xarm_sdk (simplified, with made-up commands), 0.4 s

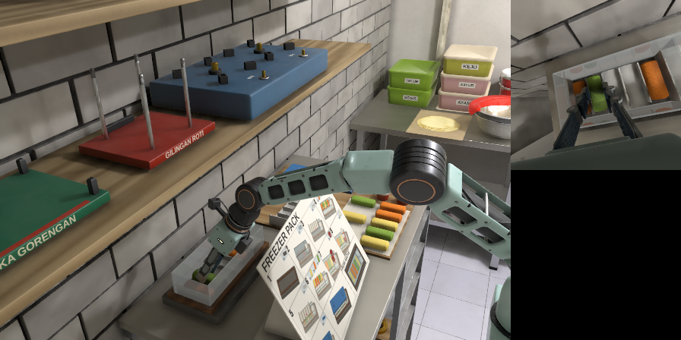R 741 167 79, 49 9 -87, 0 -100 -10, 30. Base. Camera 169 881 825, 45 -77 -46, -87 -48 -5
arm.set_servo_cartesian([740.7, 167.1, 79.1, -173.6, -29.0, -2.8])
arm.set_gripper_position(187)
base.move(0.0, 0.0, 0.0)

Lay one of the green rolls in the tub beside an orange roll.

arm.set_servo_cartesian([739.8, 167.1, 78.9, -173.7, -28.9, -2.8])
arm.set_gripper_position(281)
